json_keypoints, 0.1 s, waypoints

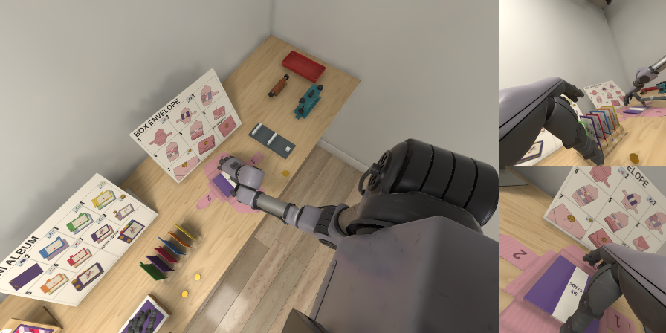R 421 -299 838, 5 0 -100, 96 -29 4, 96, tips 15 -20 119, 27 113 121, 5 113 122, -17 113 117, -41 109 99. L 329 238 977, 24 -74 -62, -58 41 -71, 96, tips 15 12 123, 26 -105 124, 5 -106 125, -16 -106 122, -40 -102 103. Base. Camera 188 -50 1768, 18 -33 -93, -87 -49 0
{"right": {"points": [415.6, -300.0, 957.9, 365.9, -282.5, 835.5, 476.7, -316.5, 840.5], "thumb": [15.2, -20.0, 119.0], "index": [26.7, 112.8, 121.3], "middle": [5.0, 113.3, 121.6], "ring": [-16.9, 113.5, 117.3], "little": [-41.2, 108.7, 98.7]}, "left": {"points": [299.7, 326.8, 1051.9, 295.4, 261.2, 936.0, 362.4, 214.1, 1018.1], "thumb": [15.0, 12.0, 123.1], "index": [25.9, -105.4, 124.4], "middle": [5.0, -106.2, 125.3], "ring": [-16.1, -106.3, 121.7], "little": [-39.7, -102.0, 103.2]}, "base": [0.0, 0.0, 0.000]}

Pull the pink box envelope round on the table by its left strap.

{"right": {"points": [386.3, -303.2, 1042.4, 347.8, -281.4, 916.7, 461.7, -296.0, 932.8], "thumb": [15.1, -20.1, 118.9], "index": [27.4, 115.7, 119.8], "middle": [5.0, 113.8, 120.7], "ring": [-17.3, 113.5, 117.3], "little": [-41.1, 108.8, 98.8]}, "left": {"points": [299.3, 327.7, 1052.4, 294.9, 262.2, 936.5, 362.0, 215.1, 1018.6]}, "base": [-0.5, 0.4, 0.001]}
